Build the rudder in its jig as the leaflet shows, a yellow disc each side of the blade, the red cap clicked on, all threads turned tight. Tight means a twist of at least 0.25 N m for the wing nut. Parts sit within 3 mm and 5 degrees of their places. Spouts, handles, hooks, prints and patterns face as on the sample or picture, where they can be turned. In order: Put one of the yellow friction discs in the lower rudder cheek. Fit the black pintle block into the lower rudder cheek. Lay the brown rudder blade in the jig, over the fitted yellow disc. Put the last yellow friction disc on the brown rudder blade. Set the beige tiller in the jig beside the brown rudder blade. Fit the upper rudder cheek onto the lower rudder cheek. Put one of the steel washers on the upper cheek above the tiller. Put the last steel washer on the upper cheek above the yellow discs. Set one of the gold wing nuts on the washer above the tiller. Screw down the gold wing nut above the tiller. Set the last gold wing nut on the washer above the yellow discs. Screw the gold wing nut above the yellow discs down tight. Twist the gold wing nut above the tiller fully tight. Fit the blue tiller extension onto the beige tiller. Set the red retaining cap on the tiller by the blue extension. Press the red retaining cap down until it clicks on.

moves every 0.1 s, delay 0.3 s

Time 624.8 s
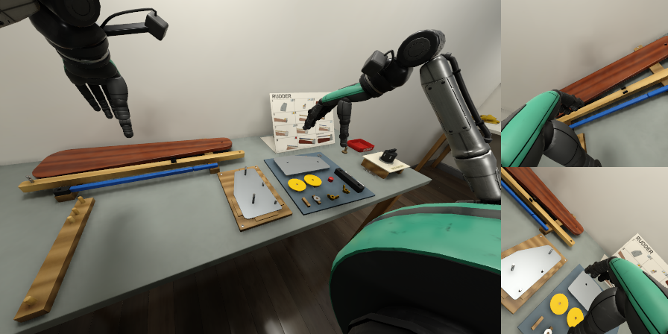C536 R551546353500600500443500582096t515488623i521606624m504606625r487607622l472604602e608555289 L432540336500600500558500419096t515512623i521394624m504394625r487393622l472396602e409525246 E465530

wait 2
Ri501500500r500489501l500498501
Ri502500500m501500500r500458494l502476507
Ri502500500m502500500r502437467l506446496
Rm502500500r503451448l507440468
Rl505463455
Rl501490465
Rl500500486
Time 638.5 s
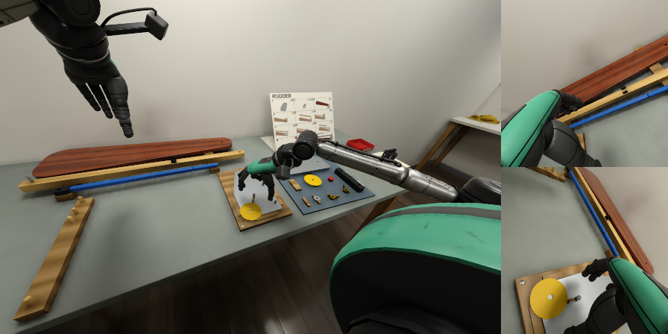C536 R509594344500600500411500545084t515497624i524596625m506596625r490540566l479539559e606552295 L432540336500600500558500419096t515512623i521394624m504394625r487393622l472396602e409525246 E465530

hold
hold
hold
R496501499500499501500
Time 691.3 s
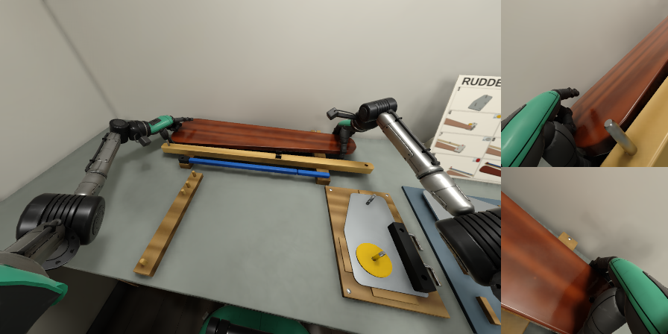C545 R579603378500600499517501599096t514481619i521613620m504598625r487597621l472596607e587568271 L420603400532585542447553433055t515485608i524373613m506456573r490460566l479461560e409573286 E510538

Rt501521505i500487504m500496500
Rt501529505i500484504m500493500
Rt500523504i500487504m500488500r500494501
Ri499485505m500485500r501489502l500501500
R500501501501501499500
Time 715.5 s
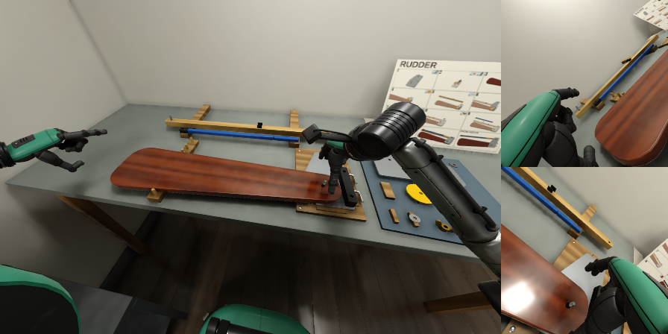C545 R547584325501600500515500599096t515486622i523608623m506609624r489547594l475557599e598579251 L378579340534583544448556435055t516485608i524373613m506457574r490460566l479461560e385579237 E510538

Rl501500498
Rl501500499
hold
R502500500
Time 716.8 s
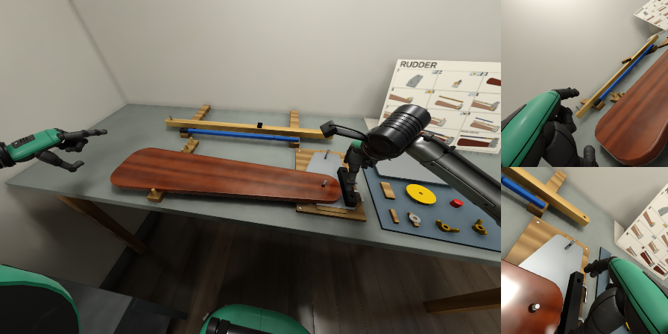C545 R569590329504600495547503588096t515487623i524606624m506606625r490540566l479539560e611565247 L378579340534583544448556435055t516485608i524373613m506457574r490460566l479461560e385579237 E510538

R568496482504528501500e512476476
R548497485503520500500e508484481
R526496491502511500500
R508499497501504500500
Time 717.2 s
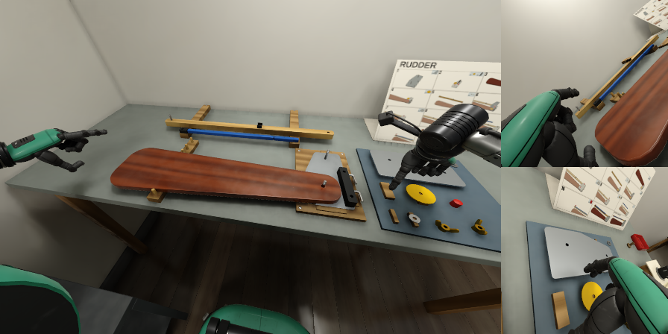C545 R606591325501600497585501552096t515487623i524606624m506606625r490540566l479539560e621549236 L378579340534583544448556436055t516485608i524373613m506457574r490460566l479461560e385579237 E510538

R500500500500501499500
R499500500
hold
hold
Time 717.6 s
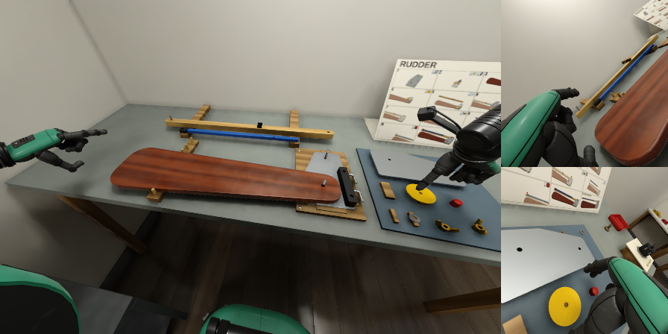C545 R620590321499600500594501534096t515487623i524606624m506606625r490540566l479539560e624545230 L378579340534583544448556435055t516485608i524373613m506457574r490460566l479461560e385579237 E510538

hold
hold
E493499
E471496
E439492
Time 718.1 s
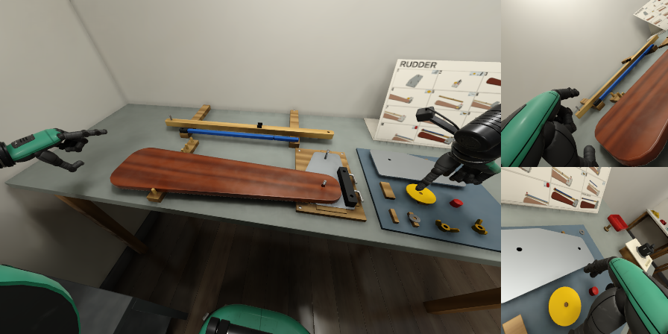C545 R620590321500600500594500534096t515487623i524606624m506606625r490540566l479539560e624545231 L378579340534583544448556435055t516485608i524373613m506457574r490460566l479461560e385579237 E510538

E407488
E385486
E379485
E392486
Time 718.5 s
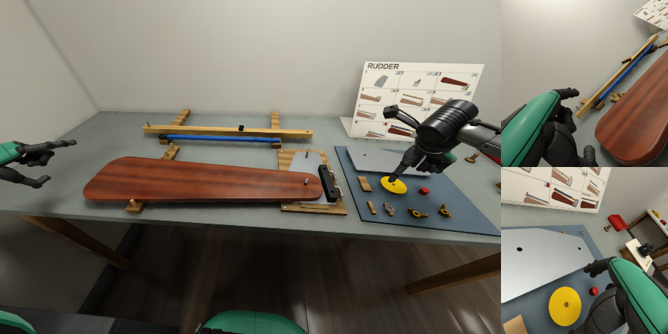C544 R604591338500600500588500548096t515487623i524606624m506606625r490540566l479539560e621545249 L362580320527583549458556428055t516485608i524373613m506457574r490460566l479461560e385580219 E501537

E421490
hold
hold
hold
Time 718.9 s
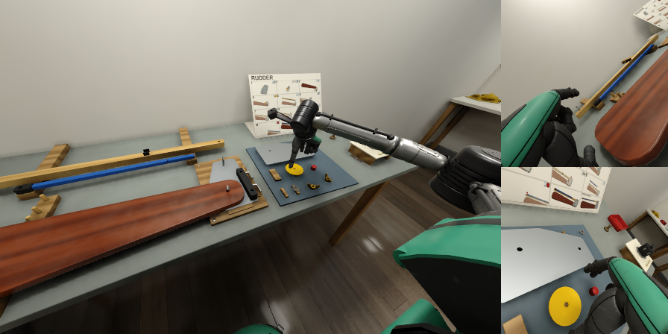C540 R546592372500600500559500581096t515487623i524606624m506606625r490540566l479539560e600547299 L335581253504583556493556417055t516485608i524373613m506457574r490460566l479461560e398582171 E476533

hold
hold
hold
hold
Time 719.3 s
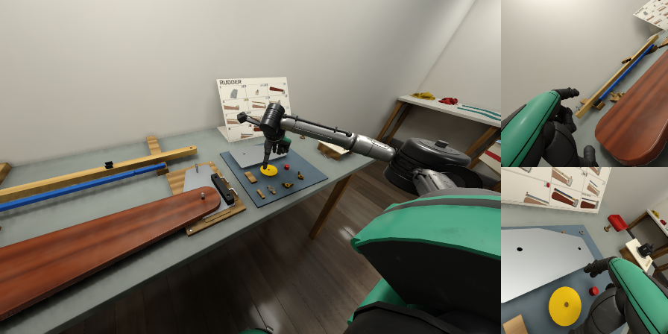C539 R523593378500600500546500589096t515487623i524606624m506606625r490540566l479539560e587548313 L332582227495583556506556417055t516485608i524373613m506457574r490460566l479461560e408582156 E467532

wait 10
R500504500t500510502i500492501m500495500
R499510500i500491501
R499517500m500495500
R499521500i500498500m500495500
R500521499t500502500i500498500m500498500
R500519500t500507501i500496501m500497501r500501498l500501498
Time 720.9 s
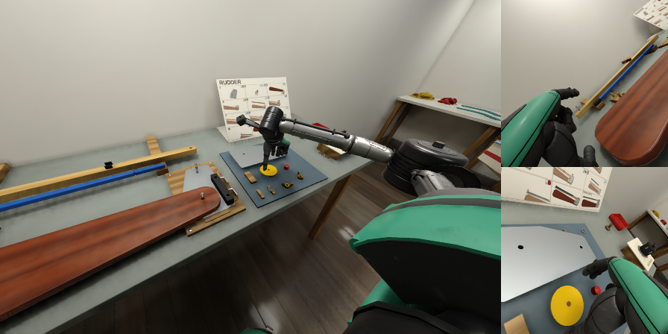C539 R523595378500600500546500589091t515495624i524598625m506602625r490540566l479539560e587548313 L332582227495583556506556417055t516485608i524373613m506457574r490460566l479461560e408582156 E467532

R500515500t500501500i500499500m500499500r500501500l500501500
R500510500t500498500i500501500m500498500r500500501
R500506500l500500501
R500503500
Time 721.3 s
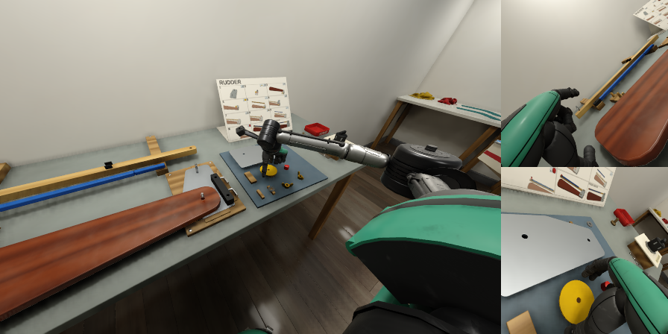C539 R523604377500600500546500589082t515499625i524595625m506599625r490540565l479539559e587551313 L332582227495583556506556417055t516485608i524373613m506457574r490460566l479461560e408582156 E467532

Ri500501500
hold
hold
R500499500t500504500i500494500m500494500
R501497500t500510500i500489500m500489500
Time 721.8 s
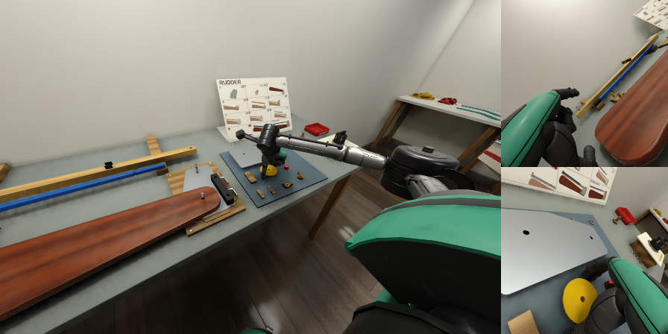C539 R523607378500600500546500589084t515497625i524596625m506597625r490540566l478539560e586552313 L332582227495583556506556417055t516485608i524373613m506457574r490460566l479461560e408582156 E467532

Rt500503500i500499500m500499500
Rt500505500i500499500m500498500r500500499l501500499
Rt500500499i500498500m500497500r500500499l501500500
Rt500502500r500501500
Rt500503500i500496500m500496500r500500501
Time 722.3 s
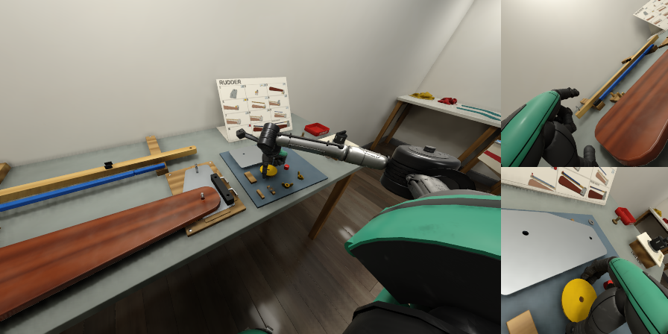C539 R523606378500600500546500589072t515503625i524591626m506591625r490540566l478539560e587551313 L332582227495583556506556417055t516485608i524373613m506457574r490460566l479461560e408582156 E467532

Rt500505500i500498500r500500499
Rt500501500r500499500
Rt500501500m500499500
Rt501505500i500496500m500497500r500500498l500500498
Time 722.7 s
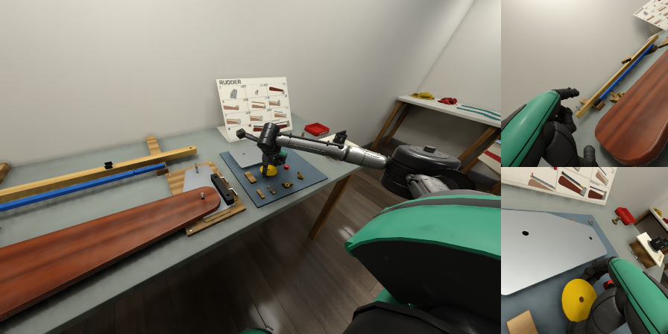C539 R523606378500600500546500589065t515506625i524587626m506586625r490540566l479539560e587551313 L332582227495583556506556417055t516485608i524373613m506457574r490460566l479461560e408582156 E467532

R500498500t501509500i500495500m500495499r500500497
R500497500r500500497l500500497
R500494500t500509500i499494500m500496500r500500497
R500490499t500506500i499495500m500497500r500500497l501500498
R499484499t500504500i499497500m500498500r500500497l501501498
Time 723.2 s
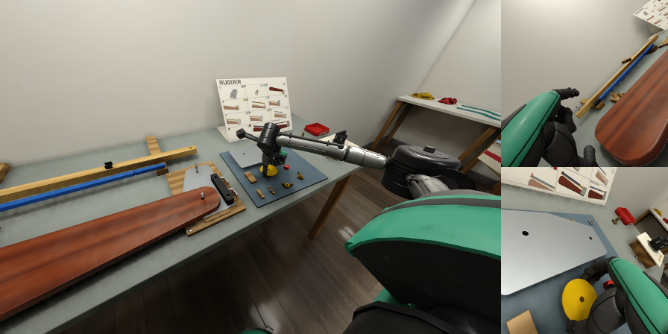C539 R523606378500600500546500589063t515507625i524586625m506584625r490540565l479539559e587551313 L332582227495583556506556417055t516485608i524373613m506457574r490460566l479461560e408582156 E467532

R497479498500499501500t500503500r500501498l500501498
R491477493500497501500t500503500i500498500m500499500
R484478487500494500500t500503500r500501501l500500501
R474484480500491499500r500501502
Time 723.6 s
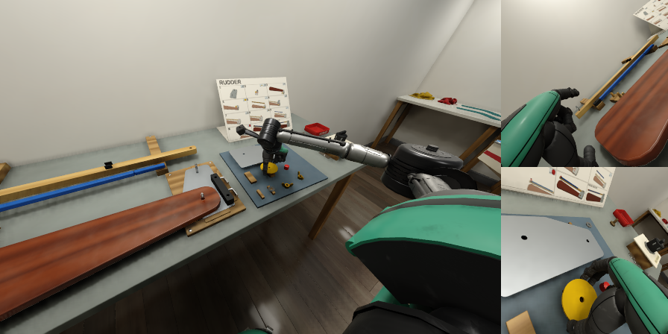C539 R523602377500600500545500589062t515508625i524586625m506584625r490540561l479540555e587550313 L332582227495583556506556417055t516485608i524373613m506457574r490460566l479461560e408582156 E467532

R465490474499489500500t500503500
R460494470499487500500l500499501e487501508
R459495468500486500500
R458496468500486500500
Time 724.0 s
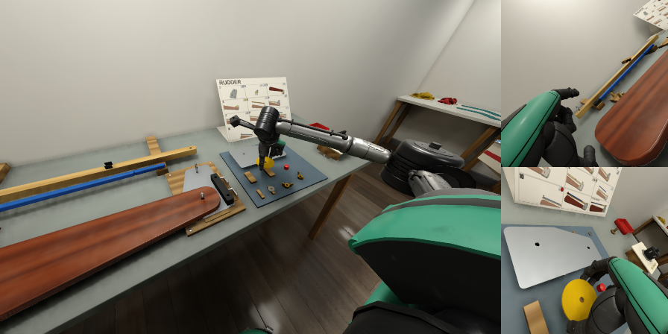C539 R516593372500600500538500593063t515507624i524586625m506584625r490541561l479540555e586549314 L332582227495583556506556417055t516485608i524373613m506457574r490460566l479461560e408582156 E467532

R459497468499487500500
R459497469500487500500
R459498470500487501500e474505509
R463501472499489501500e474504508
